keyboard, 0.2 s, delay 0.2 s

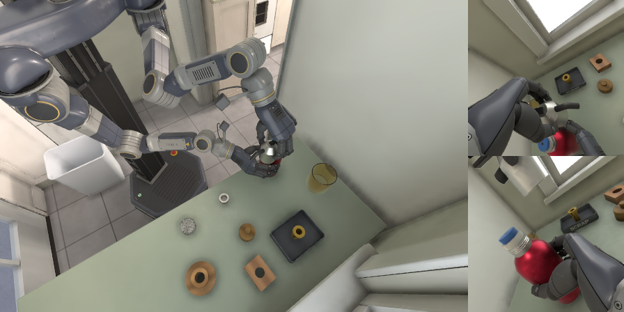R 122 650 401, 90 28 32, 33 1 -94, 67, tips 15 7 125, 21 88 126, 4 90 125, -12 89 121, -27 86 109. L 93 484 325, 0 100 0, -70 0 71, 39, tips 15 -17 124, 24 -71 126, 7 -71 125, -10 -43 56, -22 -42 51. Camera 736, -1 85 53, 100 1 0

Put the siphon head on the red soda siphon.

R> x15 L> d9 f1 w23 e8 x15
